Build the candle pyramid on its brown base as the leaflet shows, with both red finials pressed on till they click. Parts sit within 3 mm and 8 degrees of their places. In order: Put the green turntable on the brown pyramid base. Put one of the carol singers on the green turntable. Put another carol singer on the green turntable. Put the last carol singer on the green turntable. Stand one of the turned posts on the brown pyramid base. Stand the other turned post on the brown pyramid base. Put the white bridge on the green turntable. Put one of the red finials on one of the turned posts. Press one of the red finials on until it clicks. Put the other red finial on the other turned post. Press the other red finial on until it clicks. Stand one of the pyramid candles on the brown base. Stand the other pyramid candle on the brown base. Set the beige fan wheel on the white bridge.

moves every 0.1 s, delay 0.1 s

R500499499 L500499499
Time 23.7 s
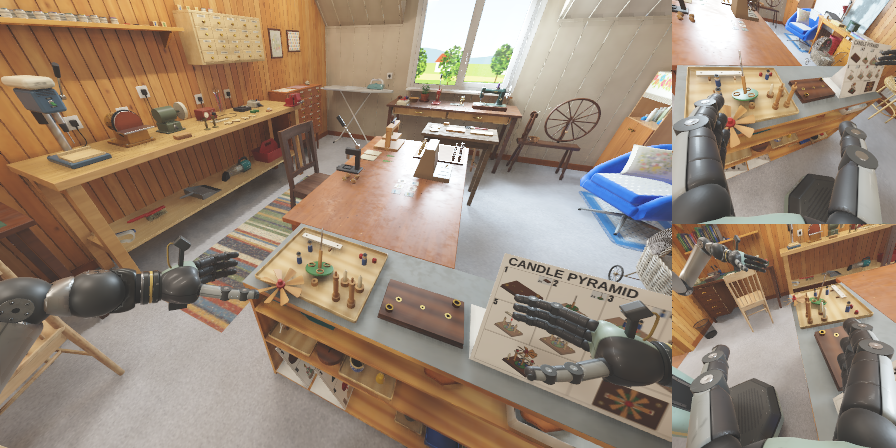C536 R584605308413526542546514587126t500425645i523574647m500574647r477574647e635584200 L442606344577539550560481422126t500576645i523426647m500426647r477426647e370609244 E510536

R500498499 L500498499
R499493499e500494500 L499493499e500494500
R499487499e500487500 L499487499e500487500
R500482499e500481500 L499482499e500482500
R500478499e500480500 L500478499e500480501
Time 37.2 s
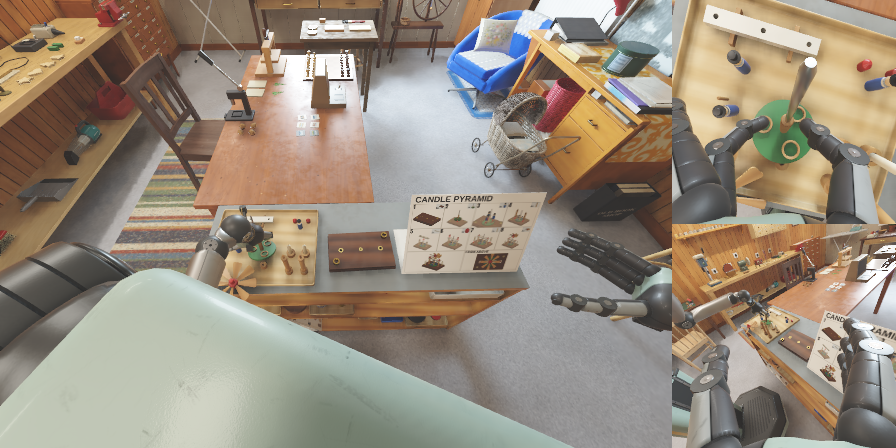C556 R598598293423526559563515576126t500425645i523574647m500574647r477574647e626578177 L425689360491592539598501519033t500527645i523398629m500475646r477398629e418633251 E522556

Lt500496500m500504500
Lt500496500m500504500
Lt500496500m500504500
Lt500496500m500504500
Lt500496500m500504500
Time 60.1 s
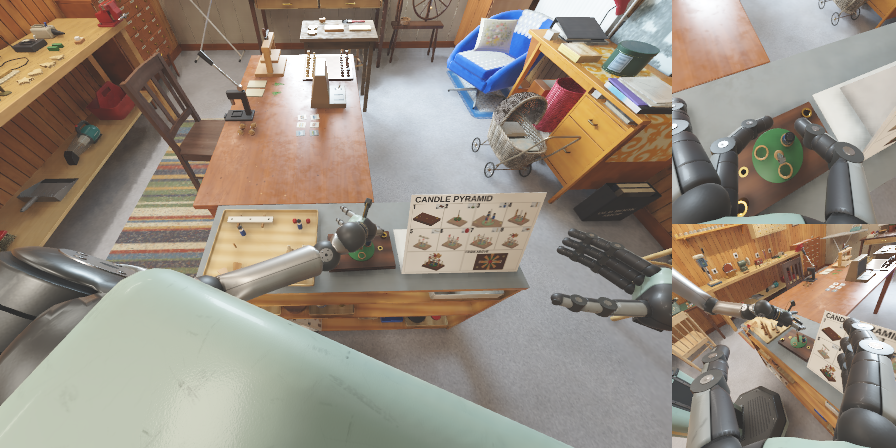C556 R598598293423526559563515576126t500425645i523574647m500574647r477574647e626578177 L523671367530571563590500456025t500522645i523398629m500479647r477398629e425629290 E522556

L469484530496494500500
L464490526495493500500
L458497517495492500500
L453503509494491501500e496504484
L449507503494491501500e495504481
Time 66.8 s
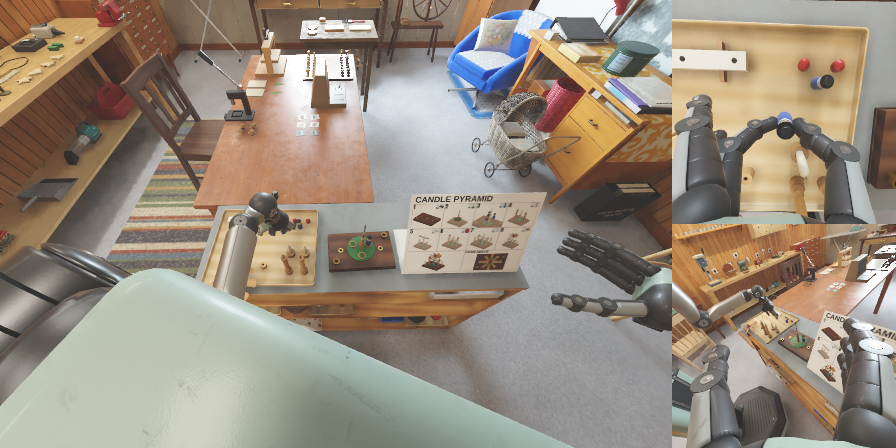C556 R598598293423526559563515576126t500425645i523574647m500574647r477574647e626578177 L449690371501596528600501492013t500517644i523415642m500486646r477423645e436636268 E522556

L549498486499513500500e505500500
L548499486500513500500e502500503
L548499486500514499500e504500503
L547498486500513499500e507500504
L548498486500513500500
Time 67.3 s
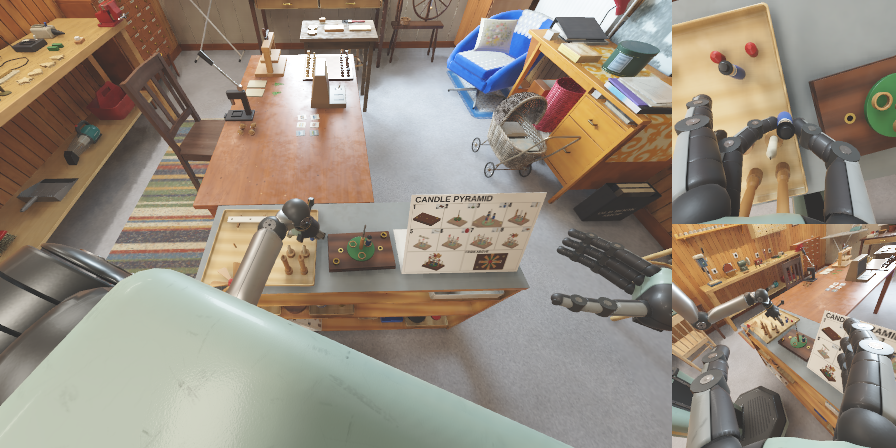C556 R598598293423526559563515576126t500425645i523574647m500574647r477574647e626578177 L477689364508596527595501468013t500517644i523415642m500486646r477423645e438636268 E522556

L548499486500513500500
L548499486500513499500
L548499485500513499500
L548498486500513500500
L546499487500513500500
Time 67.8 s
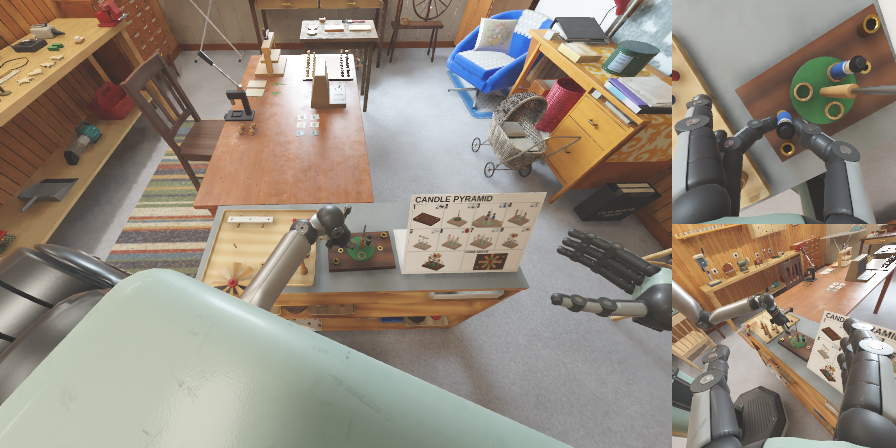C556 R598598293423526559563515576126t500425645i523574647m500574647r477574647e626578177 L504689356515596524584501446013t500517644i523415642m500486646r477423645e443636272 E522556

L535504490500510499500
L520509493499506499500e505498511
L509508496e501498509
L501504499e500499504
Le500500501
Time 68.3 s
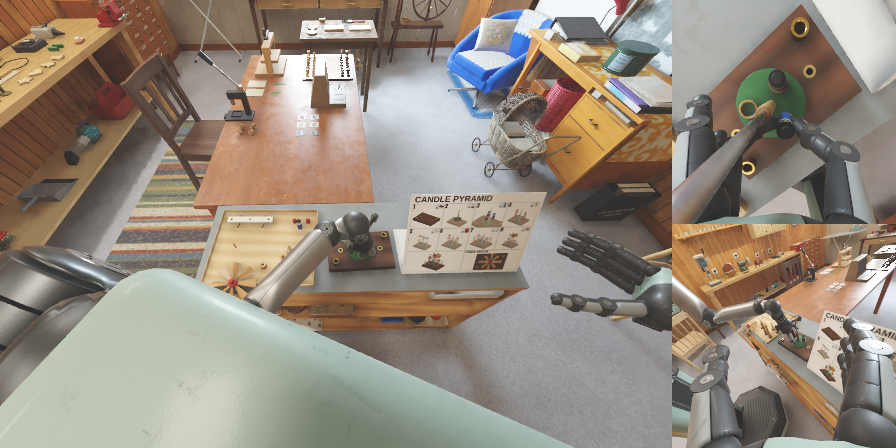C556 R598598293423526559563515576126t500425645i523574647m500574647r477574647e626578176 L520691351518596521574501433013t500517644i523415642m500486646r477423645e447635278 E522556

hold
L499499500
hold
hold
hold
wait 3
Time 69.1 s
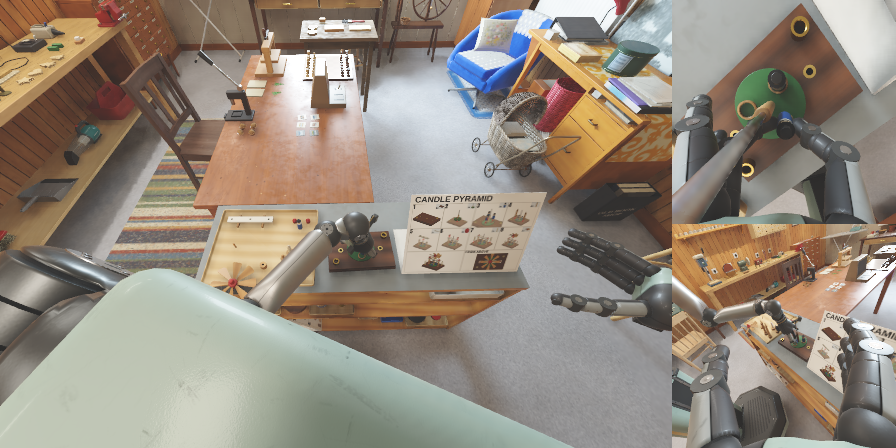C556 R598598293423526559563515576126t500425645i523574647m500574647r477574647e626578176 L520692352518596521575500433013t500517644i523415642m500486646r477423645e447635278 E522556

L498499499
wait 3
L499500499
L498501498
L497501496
L496501496
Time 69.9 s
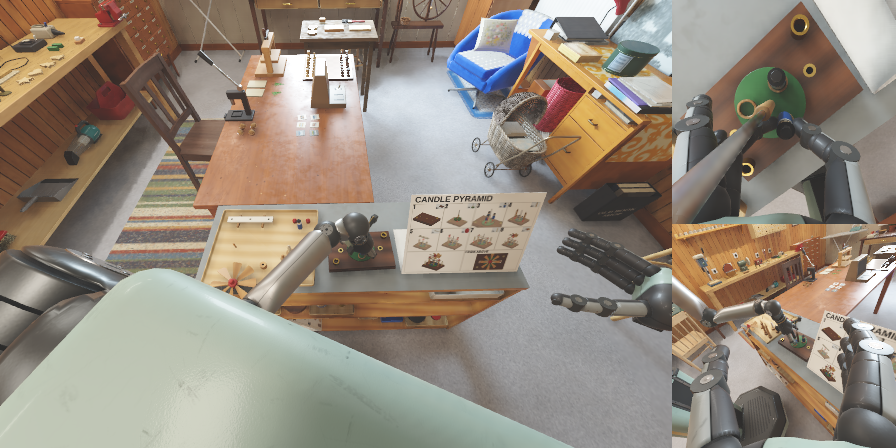C556 R598598293423526559563515576126t500425645i523574647m500574647r477574647e626578176 L520692351518596521575500433013t500517644i523415642m500486646r477423645e446635277 E522556

L496502496
L497502498
L499503499
L499503499
L499503499
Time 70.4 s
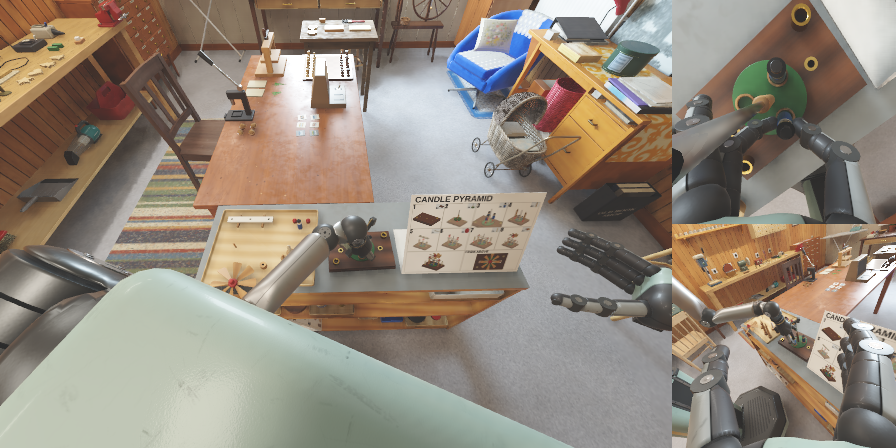C556 R598598293423526559563515576126t500425645i523574647m500574647r477574647e626578177 L519694350518596521575500433013t500517644i523415642m500486646r477423645e445635277 E522556

L499502499
L499499500t500488495m500518493
L499497500
hold
hold
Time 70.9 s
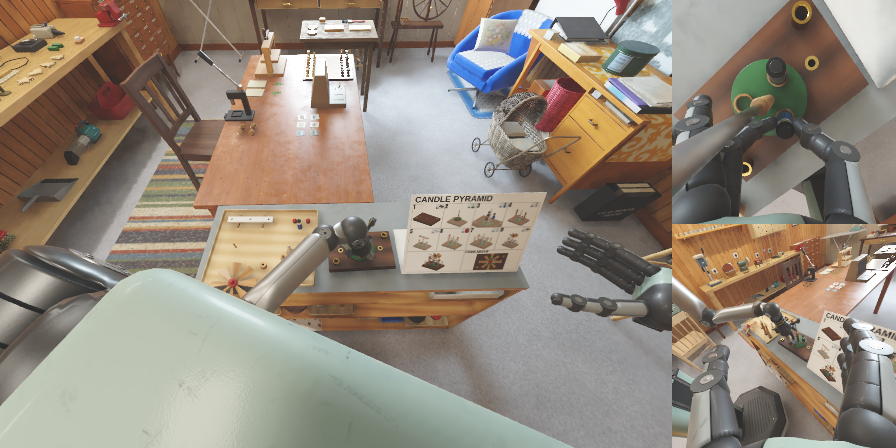C556 R598598293423526559563515576126t500425645i523574647m500574647r477574647e626578176 L519694350518596521575500433013t500517644i523415642m500486647r477423645e445635277 E522556

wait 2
Lt500491497m500514494
Lt500497499m500505498
Lt500501500m500499500
hold
Lt500501500
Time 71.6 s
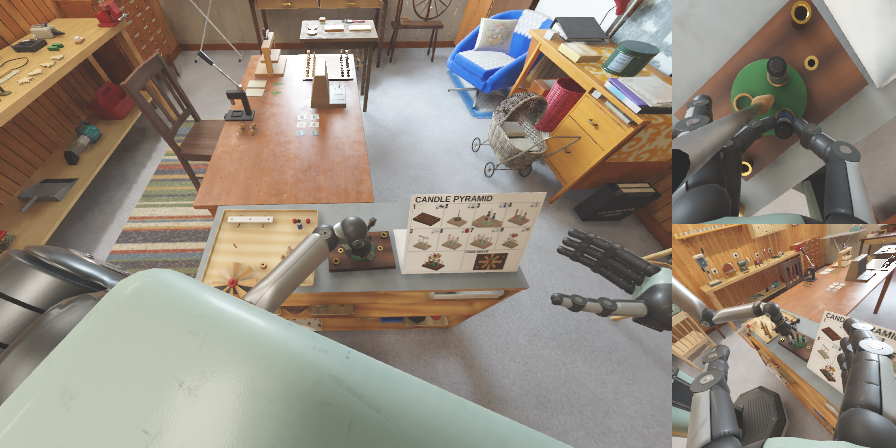C556 R598598293423526559563515576126t500425645i523574647m500574647r477574647e626578177 L519694350518596521575500433016t500518644i523415642m500484647r477423645e445635277 E522556

Lt500501500m500500499
Lt500503500i500499499m500497500r500498499
Lt500504500
Lt500503500i500498499m500497500r500497499
Lt500501500i500491494m500497500r500489494
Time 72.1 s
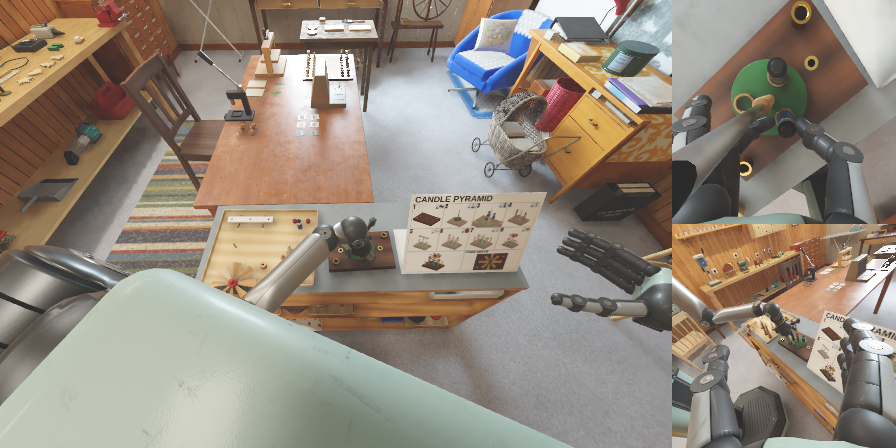C556 R598598293423526559563515576126t500425645i523574647m500574647r477574647e626578177 L519694350518596521575500433022t500521644i523415642m500482647r477421644e445635277 E522556

Li500489492r500486492
Li500489491m500499500r500486492
Li500491493r500489493
Li500493494r500491493
Lr500493494
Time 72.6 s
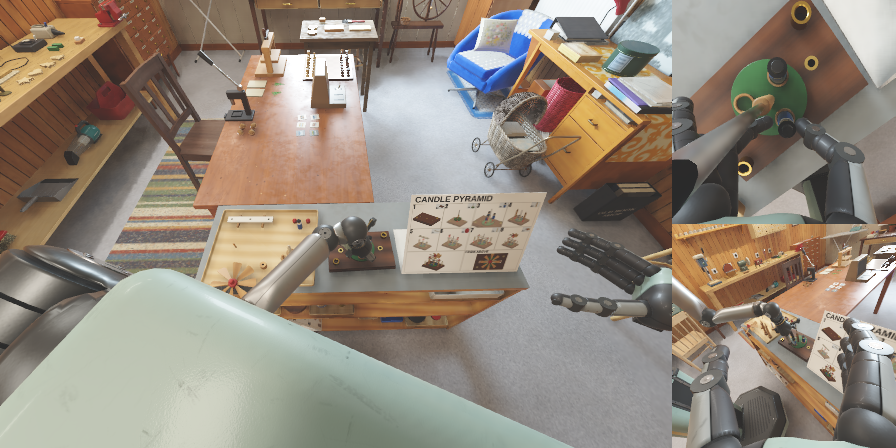C556 R598598293423526559563515576126t500425645i523574647m500574647r477574647e626578177 L519694350518596521575500433024t500522644i523400632m500480647r477404635e445635277 E522556

L499498498t500502501m500498500
L495492493t500504501m500496500r500497497
L490486487
L481482485501498500500r500499499
L473480490502495500500t500501500
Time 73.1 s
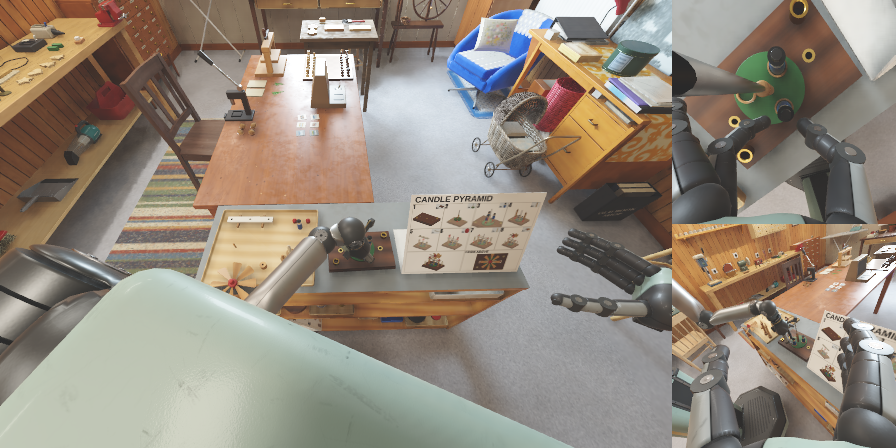C556 R598598292423526559563515576126t500425645i523574647m500574647r477574647e626578176 L516690346519596521575500434030t500525645i523398629m500476647r477398629e444636273 E522556

L464487507502490499500
L459496524502487499500
L457501533503486499500
L457501534503485498500
L457500533503485498500e486498509
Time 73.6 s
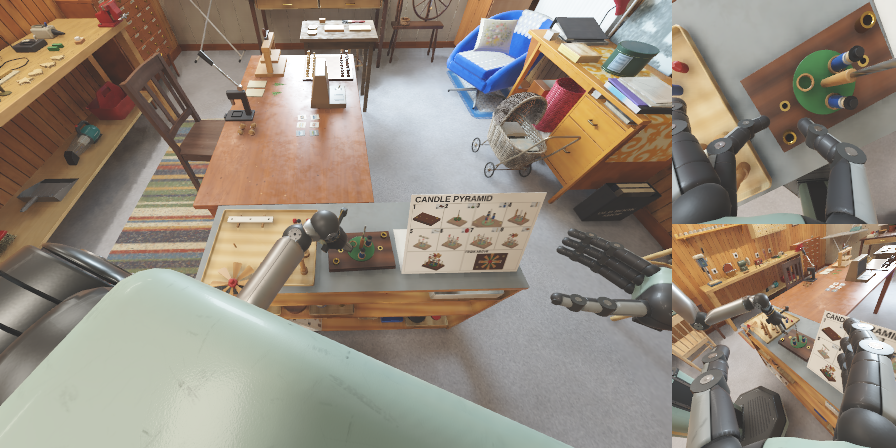C556 R598598293423526559563515576126t500425645i523574647m500574647r477574647e626578177 L496686355515595529587501451032t500525645i523398629m500476647r477398629e438636267 E522556

L456500533503485499500
L456500533504485499500
L456500533504485499500
L456500533503485499500
L459501531503486498500
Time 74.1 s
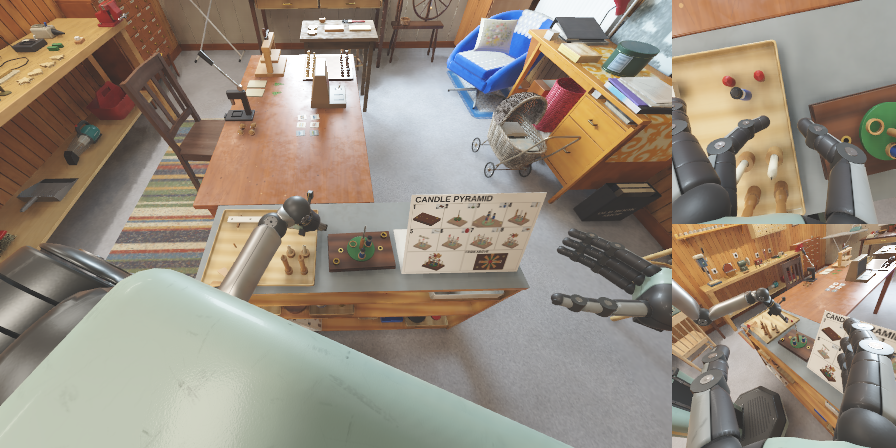C556 R598598293423526559563515576126t500425645i523574647m500574647r477574647e626578177 L470687376507592538598501480032t500525645i523398629m500476647r477398629e431635273 E522556

L468506524503489499500e488495513
L479510515502493500500e486495511
L489508507501496500500
L496504502
hold
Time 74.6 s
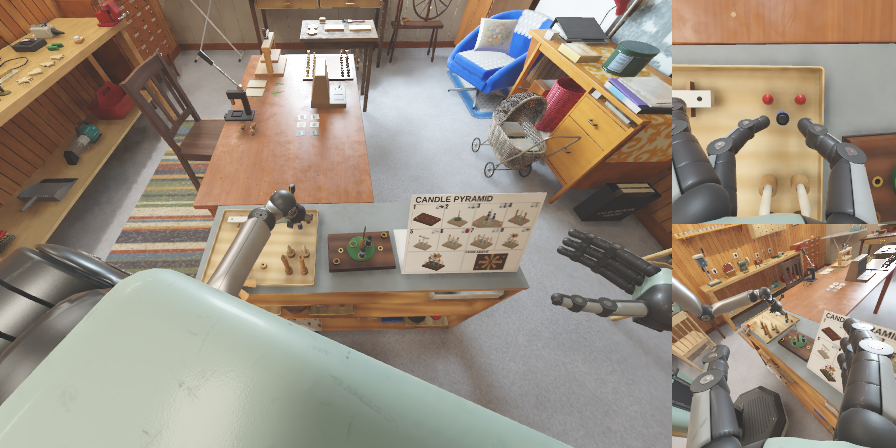C556 R598598292423526559563515576126t500425645i523574647m500574647r477574647e626578176 L460690383503591541600500493032t500525645i523398629m500476647r477398629e427633277 E522556

L500500499
hold
hold
L499503499
L499506500
L498511500
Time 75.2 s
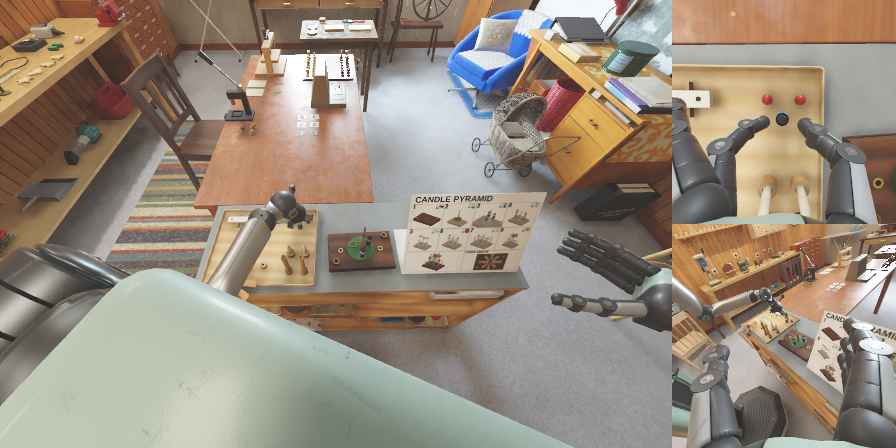C556 R598598292423526559563515576126t500425645i523574647m500574647r477574647e626578176 L460691383503591541600501493032t500525645i523398629m500476647r477398629e427633277 E522556

L498515501
L499518501500501499500
L498517501
L498512500
L498507500
